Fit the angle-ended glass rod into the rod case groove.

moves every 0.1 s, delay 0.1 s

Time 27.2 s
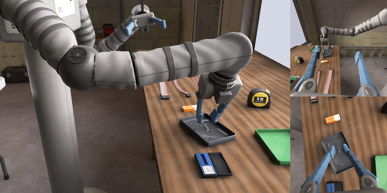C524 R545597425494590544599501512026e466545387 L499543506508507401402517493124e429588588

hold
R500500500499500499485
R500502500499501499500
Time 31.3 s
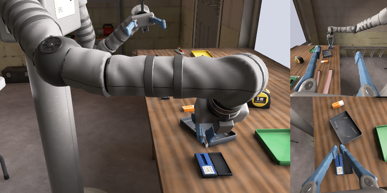C524 R536594393495581559600500507006e458538376 L499543506508507401402517493124e429588588

R496514485
R498509493
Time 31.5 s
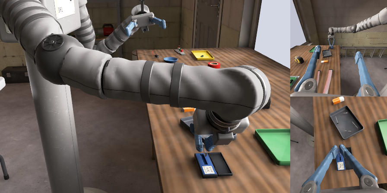C524 R535597388495580560600501507006e459537376 L499543506508507401402517493124e429588588

hold
hold
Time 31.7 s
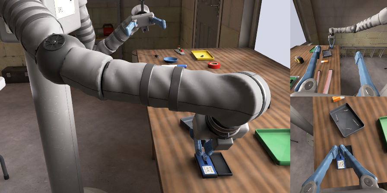C524 R535598388495580559600501507006e460537376 L499543506508507401402517493124e429588588

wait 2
R500501498
R500502496500501499500
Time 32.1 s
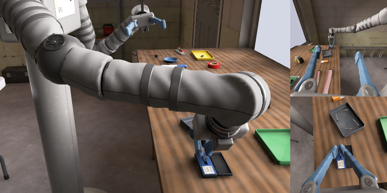C524 R535599388495581559600501507006e460537376 L499543506508507401402517493124e429588588

R500504496
R499506498
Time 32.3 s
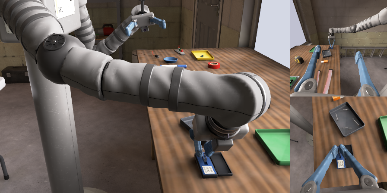C524 R535599387496581559600500507006e459537376 L499543506508507401402517493124e429588588

R500507499
R500507500
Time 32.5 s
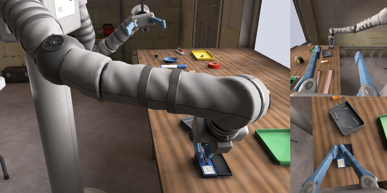C524 R535600386496580559600500506006e459537376 L499543506508507401402517493124e429588588

R500500500
hold
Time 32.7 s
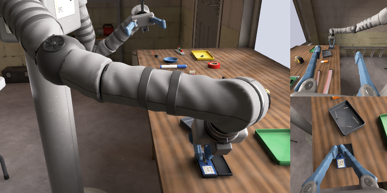C524 R535600386497580559600500506006e459537376 L499543506508507401402517493124e429588588

hold
hold
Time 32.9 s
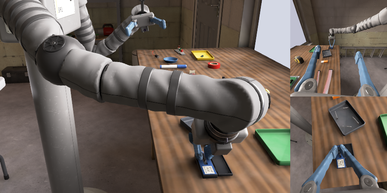C524 R535600386496581559600500506006e459537376 L499543506508507401402517493124e429588588

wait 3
R500499499501500500500
R500499498
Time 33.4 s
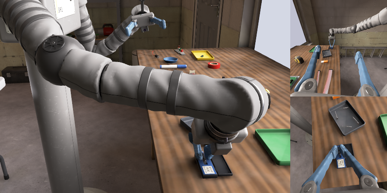C524 R535600386496580559600500506006e459537376 L499543506508507401402517493124e429588588

R501499498
R501500498
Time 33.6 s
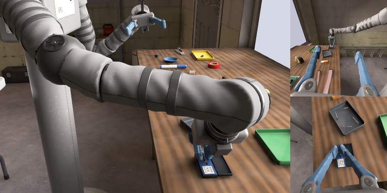C524 R535600386496580560600500506006e460537377 L499543506508507401402517493124e429588588

R500500498
R500500498500500500507
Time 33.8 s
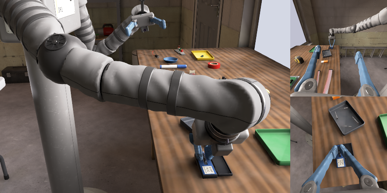C524 R535600386496580560600500506006e460537377 L499543506508507401402517493124e429588588

hold
hold
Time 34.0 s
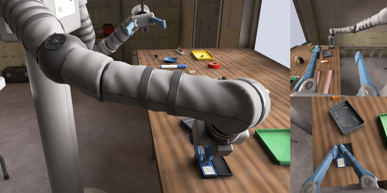C524 R535600385496580560600500506008e460537377 L499543506508507401402517493124e429588588

hold
R500499500
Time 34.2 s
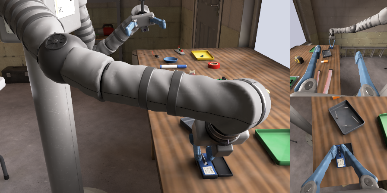C524 R535600385496580560600500506013e460537377 L499543506508507401402517493124e429588588

R500496500
R499490500500500500540
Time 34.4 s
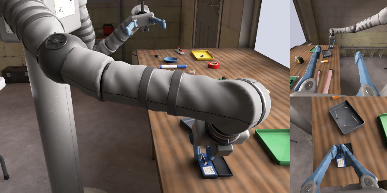C524 R535600385496580560600500506013e460536377 L499543506508507401402517493124e429588588

R498479499500500500540
R494470496500500500540
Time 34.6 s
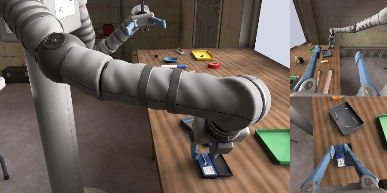C524 R535597385496580560600500506053e459536375 L499543506508507401402517493124e429588588

R487464492500500500540
R481464487500500500540
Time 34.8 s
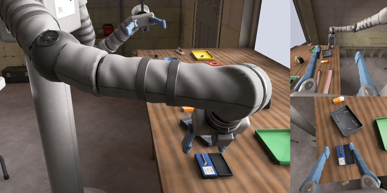C524 R533591384497580559600500506088e456534372 L499543506508507401402517493124e429588588

R479471486500500500536
R481480488
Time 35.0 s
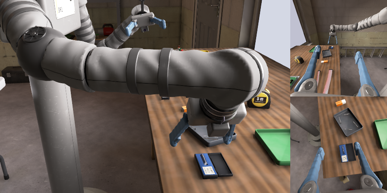C524 R529585381497581559600499506123e452531368 L499543506508507401402517493124e429588588

R488490493
R494496496
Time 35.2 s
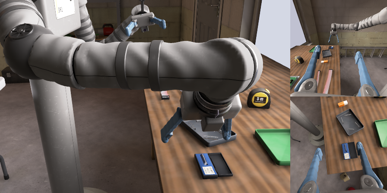C524 R527582380497581559600499506124e449530366 L499543506508507401402517493124e429588588

hold
hold
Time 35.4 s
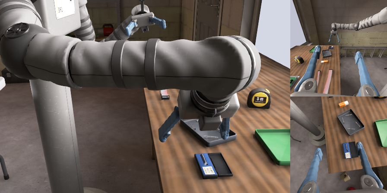C524 R526582379497580559600500506124e449530366 L499543506508507401402517493124e429588588

R500500500
hold
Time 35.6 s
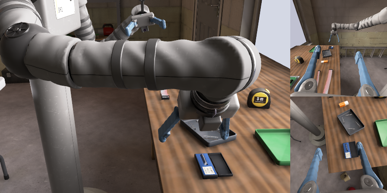C524 R526582379497580559600500506124e449530366 L499543506508507401402517493124e429588588

hold
hold
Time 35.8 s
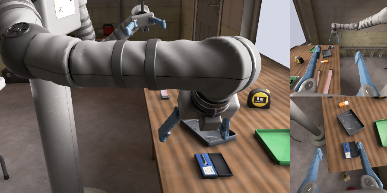C524 R526582379497580559600500506124e449530366 L499543506508507401402517493124e429588588

hold
hold
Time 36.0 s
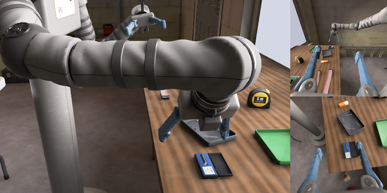C524 R526582379497580559600500506124e449530366 L499543506508507401402517493124e429588588

hold
hold
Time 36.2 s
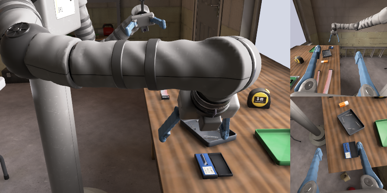C524 R526582379497580559600500506124e449530366 L499543506508507401402517493124e429588588

hold
hold
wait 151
done
